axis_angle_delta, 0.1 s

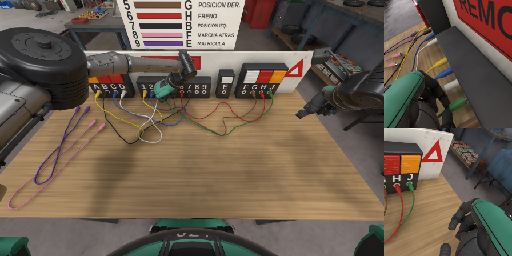R 434 -349 138, 20 16 -97, 64 -77 0, 13, tips 17 27 106, 17 67 108, 6 43 74, -10 40 66, -21 39 60. L 625 118 31, 24 -2 -97, -2 -100 2, 0, tips 16 -37 105, 19 -54 110, 7 -44 65, -10 -41 57, -21 -40 52. Base. Head 0 46. Camera 126 0 451, 61 0 -79, 0 -100 0

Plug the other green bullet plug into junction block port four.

right position: 0.2 0.0 -0.1; rotation: 0.13 0.99 0.01 0.1; thumb: 0.0 0.0 0.0; index: 0.0 0.0 0.0; middle: 0.0 0.0 0.0; ring: 0.0 0.0 0.0; little: 0.1 0.0 -0.1
left position: 0.8 -0.1 0.0; rotation: -0.02 -1.00 -0.06 0.5; thumb: 0.4 -1.9 -1.1; index: 0.5 2.1 -1.6; middle: 0.0 -0.1 -0.2; ring: 0.0 -0.1 -0.1; little: 0.0 -0.1 -0.1
base: 0.0 0.0 0.0
